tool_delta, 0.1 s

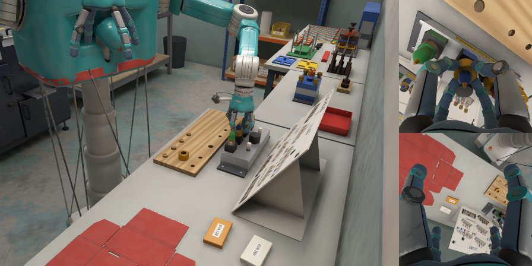R -182 193 676, 0 100 0, 68 0 73, 126, tips 0 -73 123, 72 0 123, 0 72 123, -72 0 123. L 164 530 962, 1 100 0, -77 1 63, 27, tips 0 20 123, 21 0 123, 0 -20 123, -20 0 123. Base. Camera 1434, 3 50 87, 100 -6 0

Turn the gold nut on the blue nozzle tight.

R500500500 L501500500500500557487t500501500i501500500m500499500r499500500 B500500500
